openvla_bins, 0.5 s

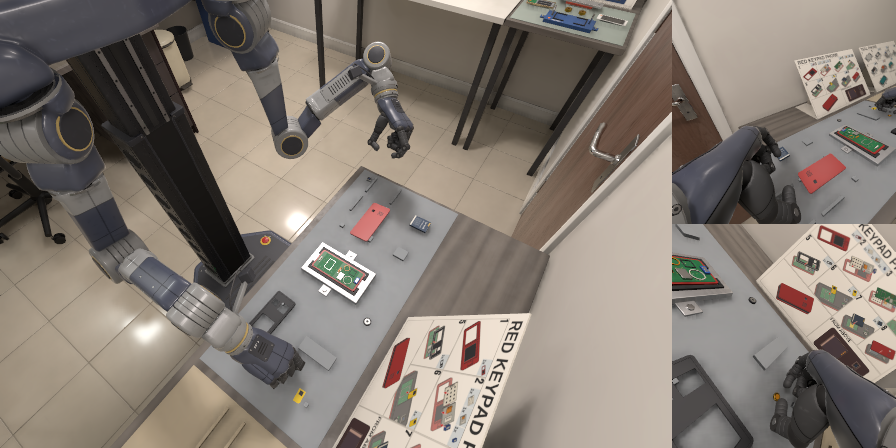R -115 287 688, 0 62 78, 94 27 -21, 8, tips 18 30 106, 18 63 108, 6 43 74, -10 40 66, -21 39 59. L 122 -173 847, -23 87 43, -67 -46 58, 27, tips 16 -18 107, 16 -76 107, 6 -43 74, -10 -41 66, -21 -40 60. Base. Camera 736, -2 -57 -82

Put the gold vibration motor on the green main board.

127 132 135 127 126 127 18 128 131 127 128 126 129 128 128 128 128 128 128 128 128 128 128 128 128 128 128 128 73 128 128 128 128 128 128 128 128 128 128 128 128 128 128 128 128 128 128
